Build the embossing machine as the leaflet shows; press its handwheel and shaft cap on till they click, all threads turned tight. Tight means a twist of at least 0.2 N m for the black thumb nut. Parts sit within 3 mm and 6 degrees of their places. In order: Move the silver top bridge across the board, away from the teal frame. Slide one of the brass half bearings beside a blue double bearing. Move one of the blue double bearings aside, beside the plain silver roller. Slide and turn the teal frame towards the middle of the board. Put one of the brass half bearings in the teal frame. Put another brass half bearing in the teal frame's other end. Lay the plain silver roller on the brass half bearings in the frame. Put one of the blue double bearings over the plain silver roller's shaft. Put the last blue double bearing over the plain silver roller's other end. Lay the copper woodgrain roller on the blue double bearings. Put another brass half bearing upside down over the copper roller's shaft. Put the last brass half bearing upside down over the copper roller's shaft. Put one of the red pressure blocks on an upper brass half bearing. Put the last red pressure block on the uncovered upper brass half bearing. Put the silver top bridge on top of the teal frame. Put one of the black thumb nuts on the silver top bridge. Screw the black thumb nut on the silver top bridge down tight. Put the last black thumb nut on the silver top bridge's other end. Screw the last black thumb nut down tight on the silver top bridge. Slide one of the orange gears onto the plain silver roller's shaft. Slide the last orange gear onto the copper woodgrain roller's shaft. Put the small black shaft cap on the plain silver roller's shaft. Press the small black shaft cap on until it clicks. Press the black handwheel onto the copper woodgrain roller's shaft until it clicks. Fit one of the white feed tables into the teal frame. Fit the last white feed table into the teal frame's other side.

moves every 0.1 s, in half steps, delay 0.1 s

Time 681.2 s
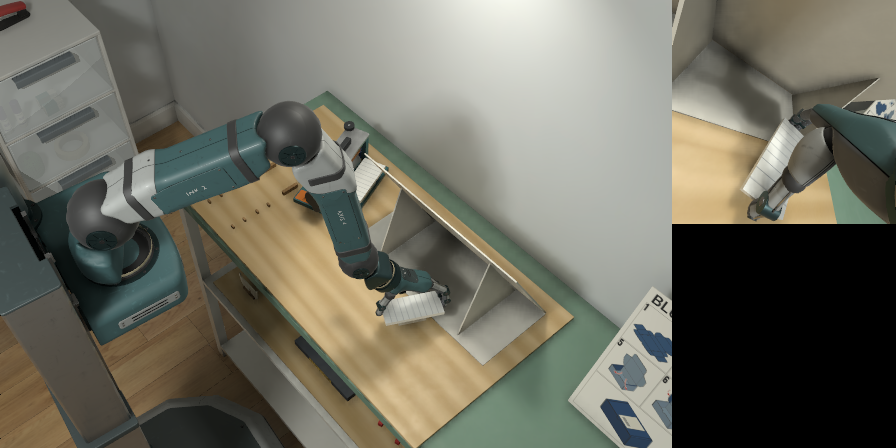C552 R535851471502600493597500523096t516479618i521613619m504613621e481714461

R464408518500496500500
R457406521500494500500
R452410526500492502500
R443426534500490502500
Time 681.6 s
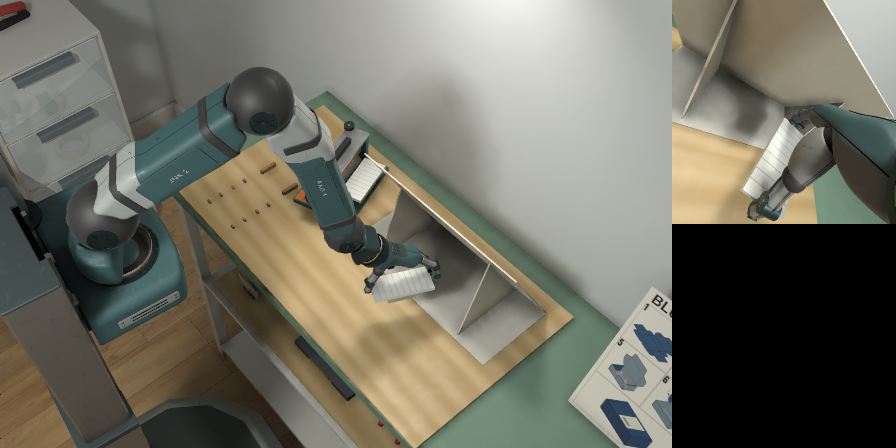C552 R528833475503600493597499526096t516479618i521613619m504613621e470698462

R436446543500488502500
R428468555500484502500
R419486564500480502500t498519505m501488502
R414496569500478500500
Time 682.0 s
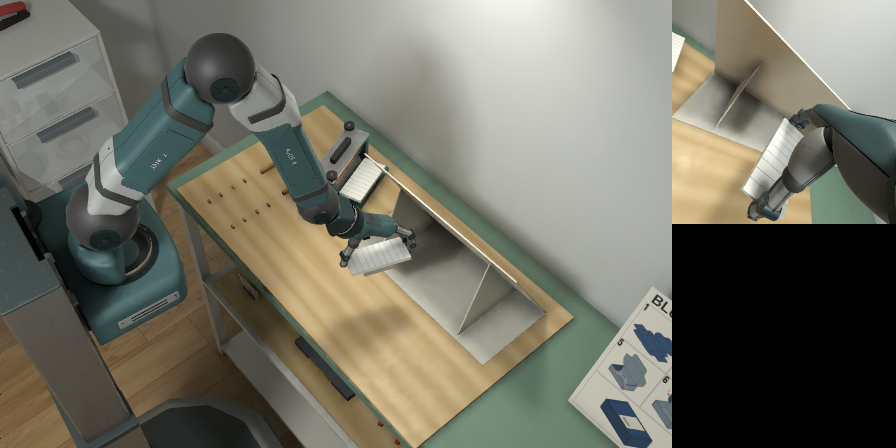C552 R515821483503600493594500534096t516479618i521613619m504613621e458686465

R413500571502476500500
R411500574502474502500
R413500575500474502500
R422500580500472502500
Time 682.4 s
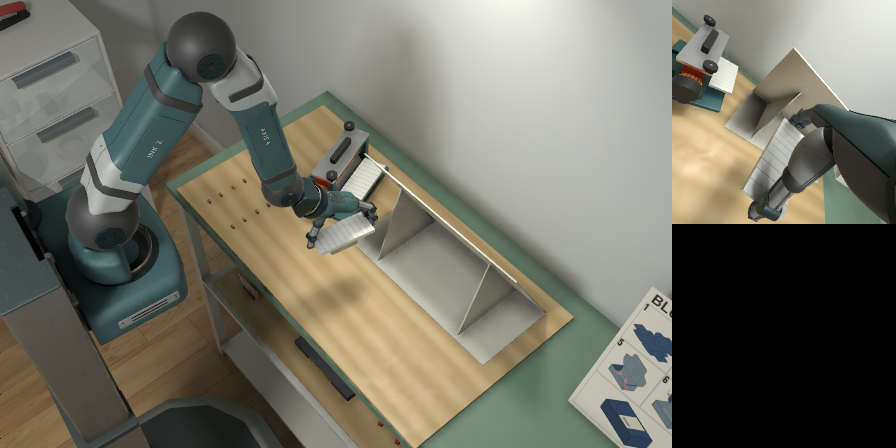C552 R497820497504600494587500550096t515479618i522613619m505613621e451683473

R433502586502472502500
R449500596502474502500
R463500604502474502500
R478500611500476502500t499518505i499484505m500487503
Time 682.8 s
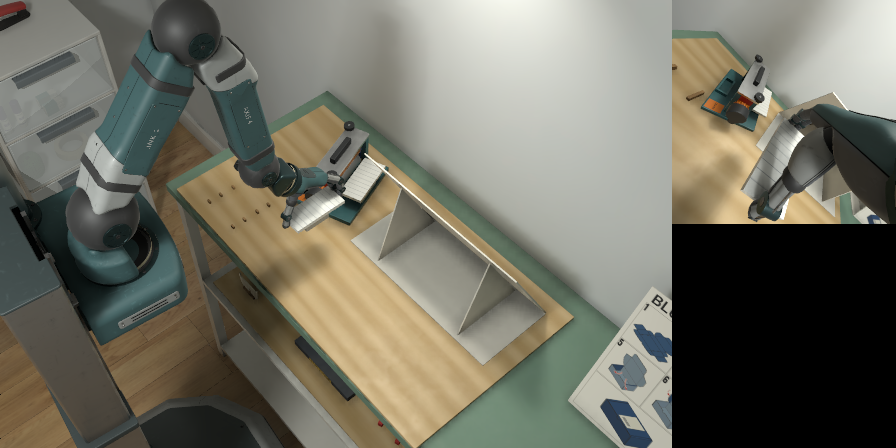C552 R483820514504600495575500566096t515479618i522613619m505613621e445682482

R485500616500478502500
R489500617502480502500
R489500615502482500500
R490504613502482500500
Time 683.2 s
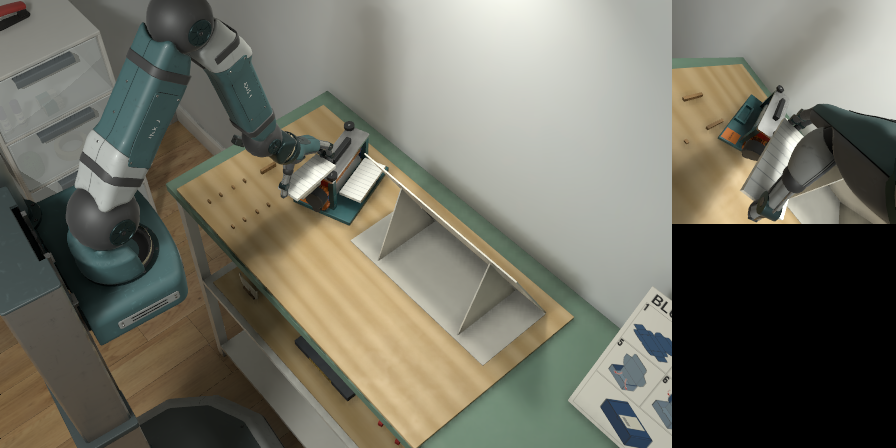C552 R480821537504600496563501578096t515479618i521613620m505612622e442685492

R492510609502484500500
R494526600502488500500
R499542589502490502500
R503562577500492500500t500517505i499485505
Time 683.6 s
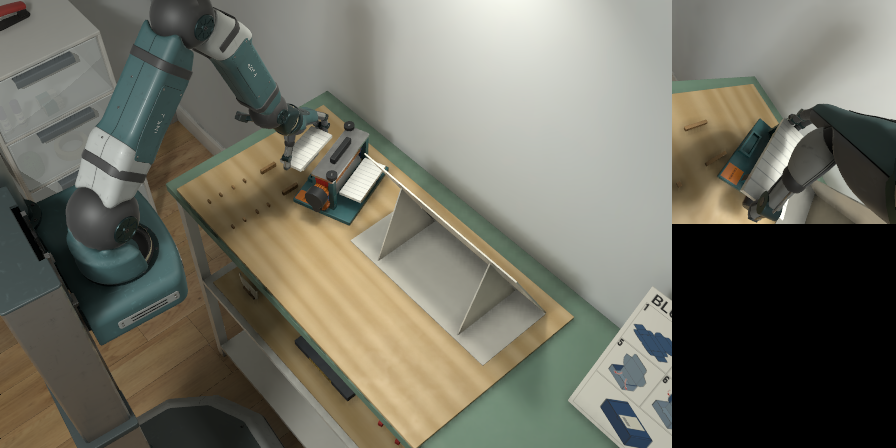C552 R479823559504600497554500584096t515479618i521613620m505612622e441692502

R507576566500494500500
R507576552502496500500
R506566537
R506548521
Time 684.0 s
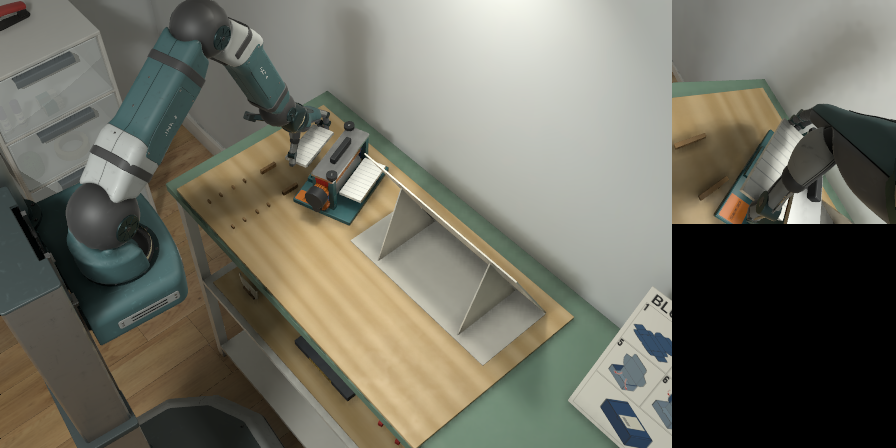C552 R480838573504600497549501587096t516478618i521613620m505612622e444707513

R506532511
R503516504
R500506500
hold
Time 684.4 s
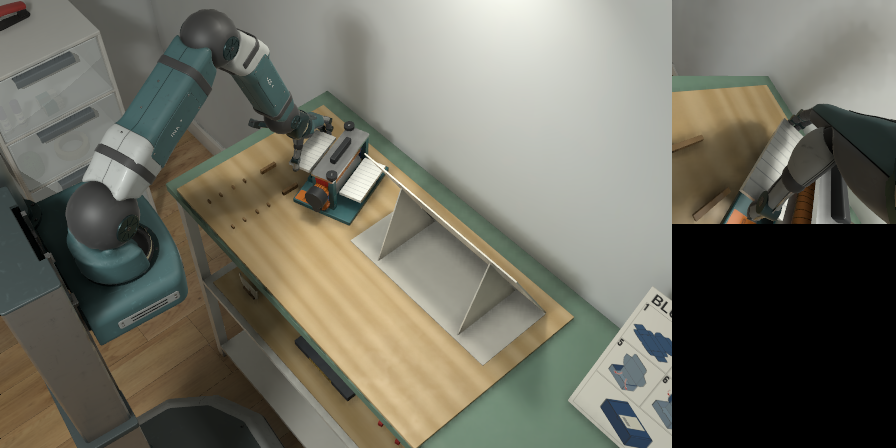C552 R482845576504600497549500587096t516478618i521613620m505612622e446714516

hold
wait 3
R506506497500498498500
R513512496
R517516493500498498500t498516504m500487502
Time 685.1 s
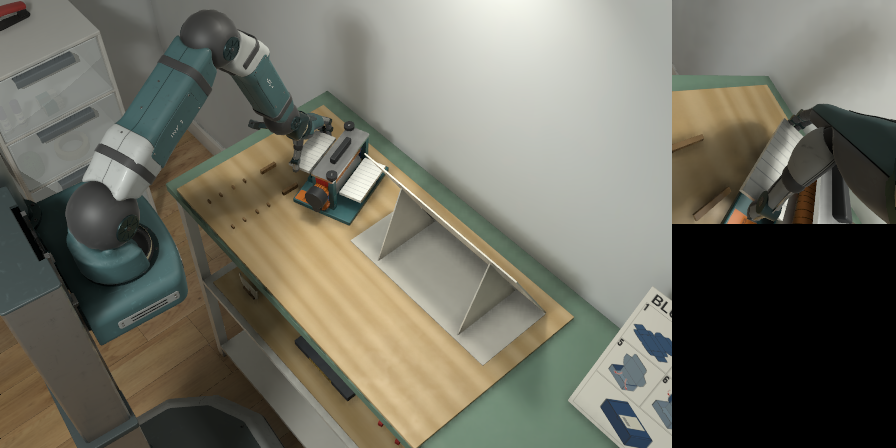C552 R482846576504600498549500587096t516478618i521613620m505612622e446715516

R517516493500500498500
R513514494500500498500
R509510494
R506508497
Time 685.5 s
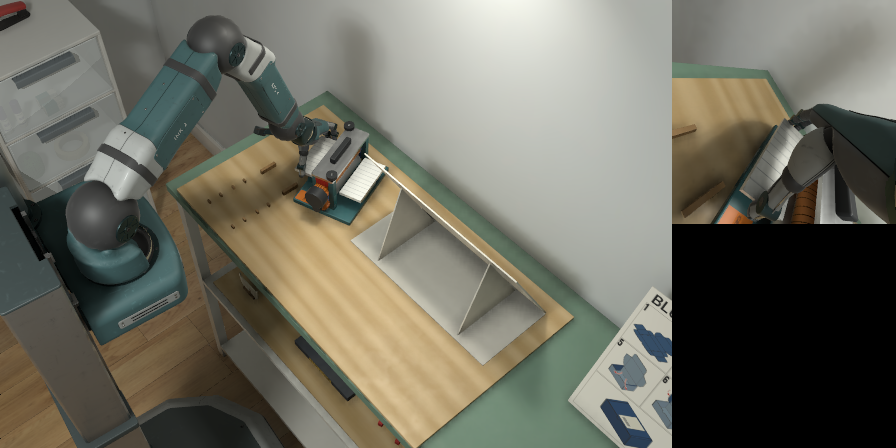C552 R485849575506600497549500587096t516479618i521613620m504612622e448718516

R502506498
hold
R500502498
hold
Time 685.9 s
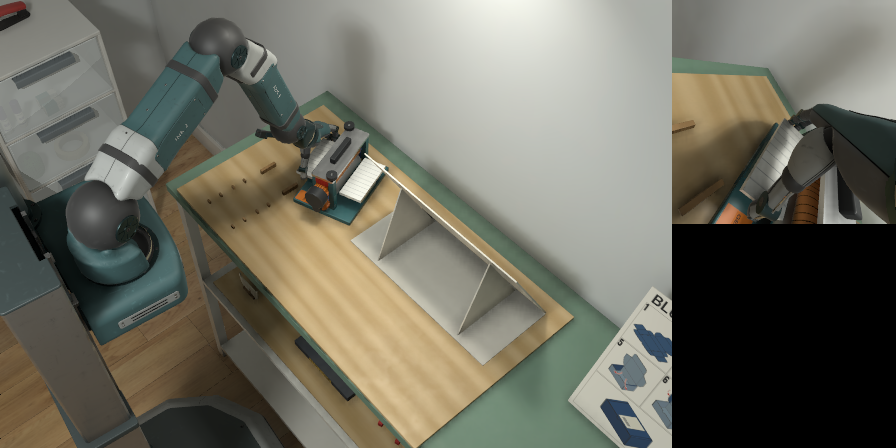C552 R486850575506600497549500587096t516479618i521613620m504612622e449719517

R502502502
hold
R498502502
hold
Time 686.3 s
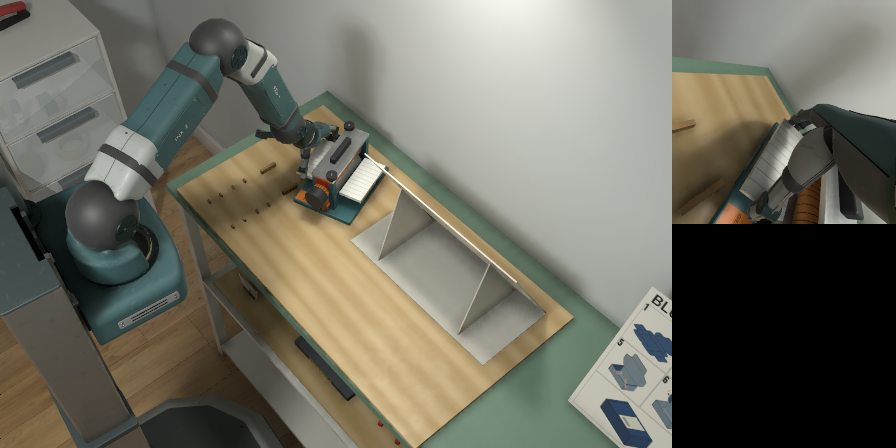C552 R486851575506600497549500587096t516479618i521613620m504612622e449719517

R500502500
R502504498
R502506500
hold
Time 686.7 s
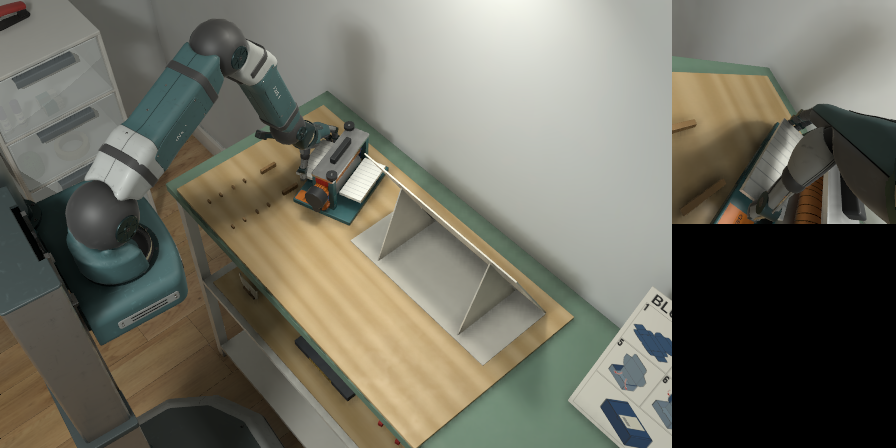C552 R485851575506600497549500587096t516479618i521613620m504612622e449720517

hold
hold
R500504500
R500506500
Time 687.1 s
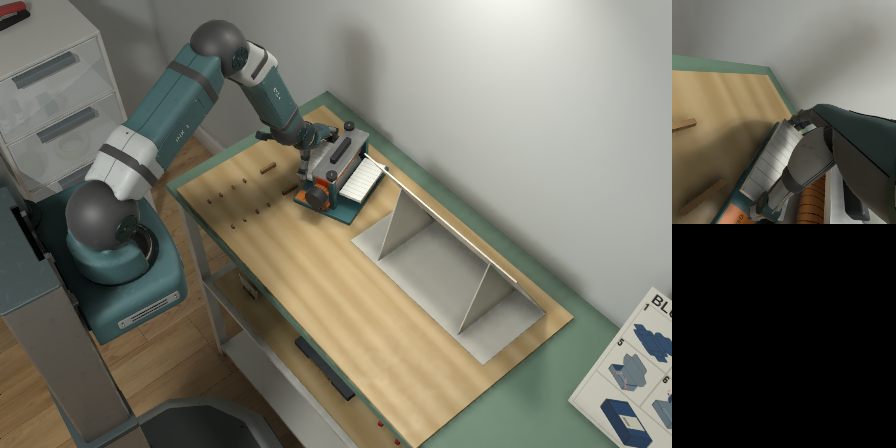C552 R486852575506600497549500587096t516479618i521613620m504612622e449720517

R500508500
R502508500
hold
hold
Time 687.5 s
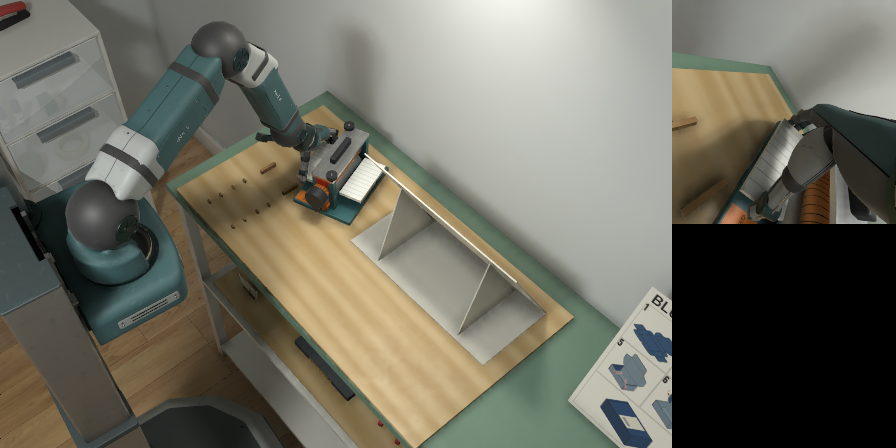C552 R486853575506600497549500587096t516478618i521613620m504612622e450722517

Rt497515504i499486504
R500502500
Rt499512504i500490503m501490502
Rt500504502i500497502m500497501
Rt500499499i500501499m500501499
Rt505497498i500503498m500503498
Rt503495497i500505496m500505496
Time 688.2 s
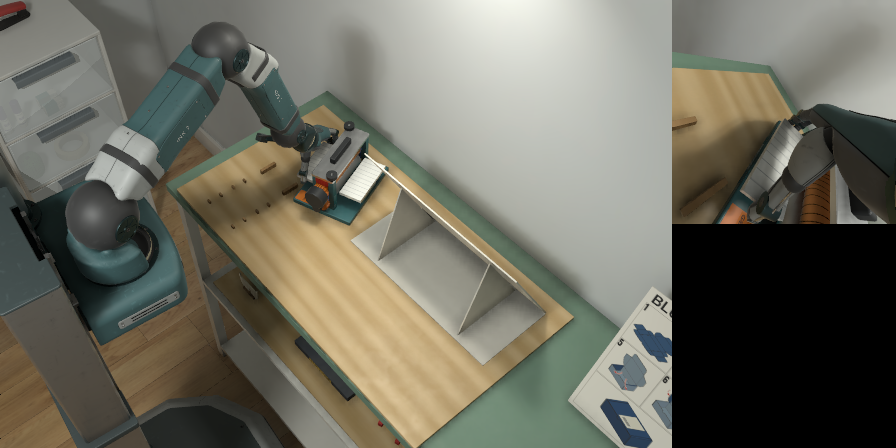C552 R486853575506600497549500587096t515477617i521614619m504613622e450722517

Rt499495496i500506495m500508494
Ri500504497m500506496
Rt497500499
Ri500501500
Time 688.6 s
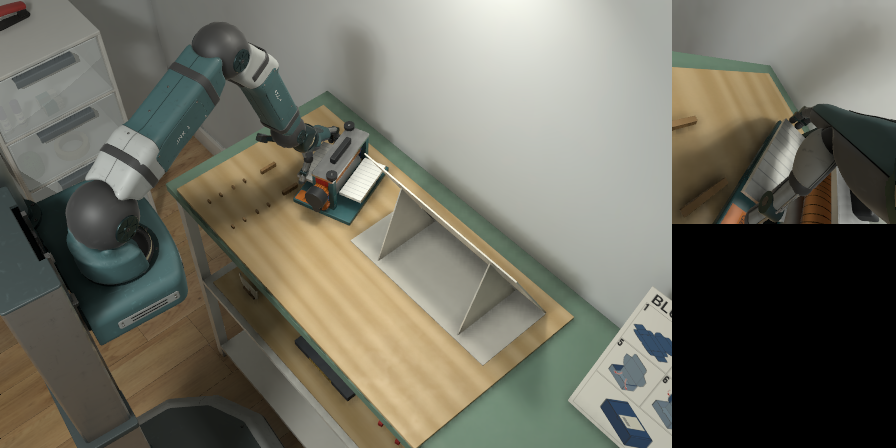C552 R486854575506600497549500587096t516471613i521620615m504621616e450722518

Rt500501501
hold
hold
R494490503500498500500
R487478506500496500500
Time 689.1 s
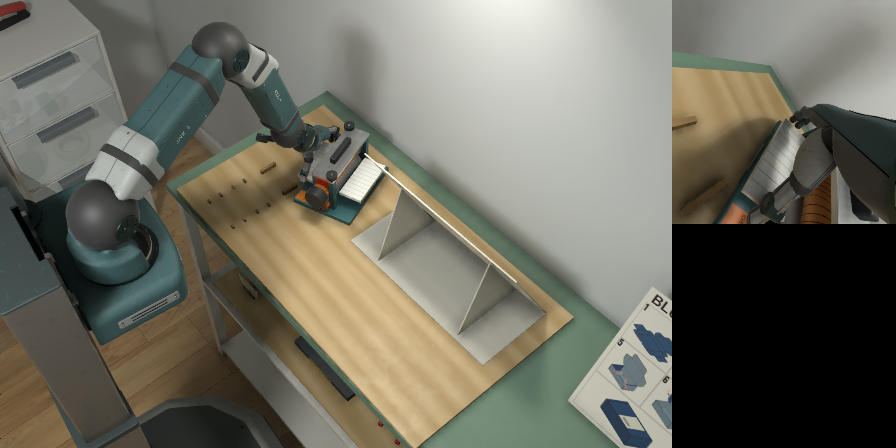C552 R486854575506600497549500587096t515472614i521621614m504621616e450722517

R477466510500494500500
R471458509500494500500
R465446500500494500500
R462436492500494500500
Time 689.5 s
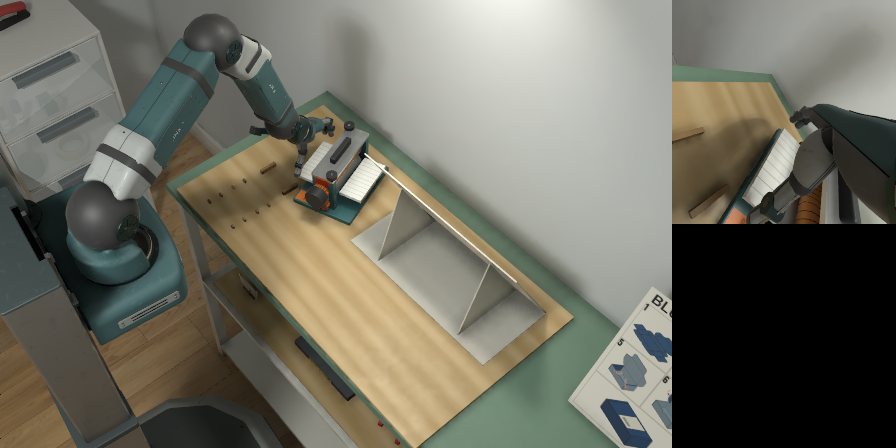C552 R481847576507600497546499589096t515472614i521621614m504621616e446716517

R460426480
R459422470498496502500
R460420466
R462424466498496500500
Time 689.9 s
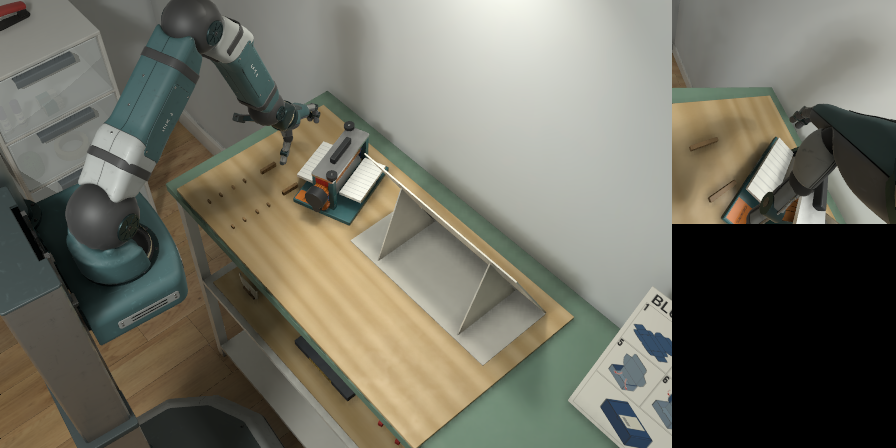C552 R473833573507600497543499590096t515472614i521621614m504621616e440702512

R468434469
R476448476500498500500
R486472486
hold
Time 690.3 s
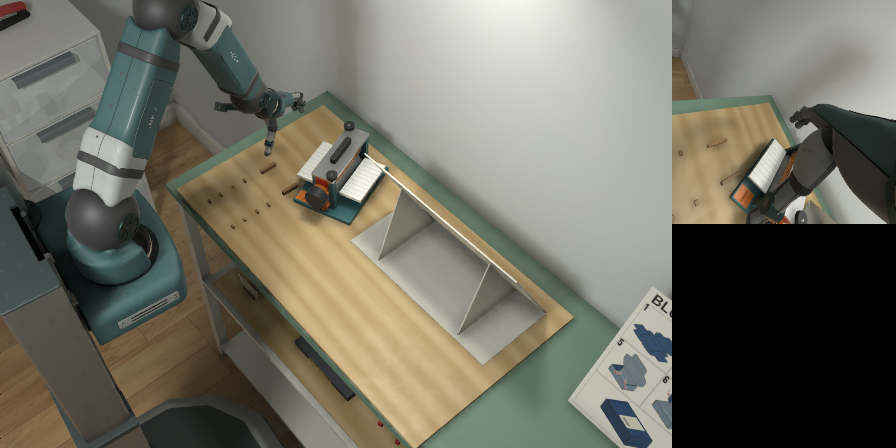C552 R467818566507600498541499591096t515472614i521621614m504621616e433689503

R500500500
hold
hold
hold
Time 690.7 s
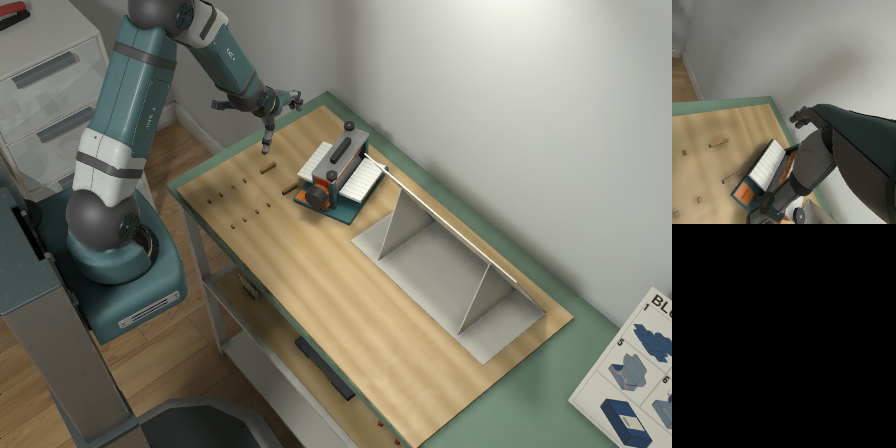C552 R466817566507600497541500591096t515472614i521621614m504621616e433688502

hold
hold
hold
hold
